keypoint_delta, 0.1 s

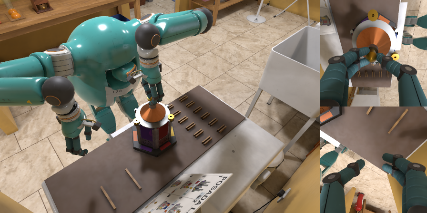R -245 575 362, 0 100 0, -18 0 -98, 34, tips 0 -26 146, 12 25 146, -12 25 147. L -29 528 525, 2 100 -5, -56 5 82, 10, tips 0 12 145, 12 -16 146, -12 -15 146. Base. Camera 777, 0 74 67, 100 0 0

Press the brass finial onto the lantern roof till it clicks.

R500499500501501504499501496t500500500i500499500m500501500 L500496500506499492494501508t500471483i500524489m500525488 B500500500
